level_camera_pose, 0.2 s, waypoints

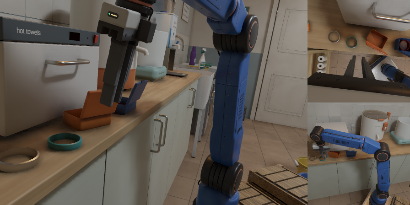R -72 109 477, -17 98 10, 33 -4 94, 23. Camera 211, 2 22 97, 99 -11 0
R482527369483598510533496594023

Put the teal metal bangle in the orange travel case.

R474535368479597513546498589023
